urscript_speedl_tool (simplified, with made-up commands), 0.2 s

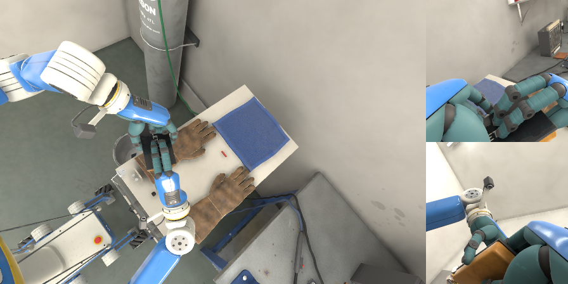R -21 516 153, -27 14 95, -4 -99 13, 15, tips 15 32 124, 21 62 126, 4 63 125. L -24 512 165, 12 93 -35, -96 2 -27, 40, tips 15 -10 124, 15 -84 125, 6 -45 63. Base. Camera 728, 21 92 32, 98 -22 0

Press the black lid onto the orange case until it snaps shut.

right: speedl(in_tool([0.000, 0.000, 0.000, 0.00, 0.00, 0.00]), a=5)
right: rq_move(255)
right: set_thumb([0.000, 0.000, 0.000])
right: set_index([0.000, 0.000, 0.000])
right: set_middle([0.000, 0.000, 0.000])
left: speedl(in_tool([0.000, 0.000, 0.000, 0.00, 0.00, 0.00]), a=5)
left: rq_move(189)
left: set_thumb([0.000, 0.000, 0.000])
left: set_index([0.000, 0.000, 0.000])
left: set_middle([0.000, 0.000, 0.000])
set_base([0.000, 0.000, 0.00])
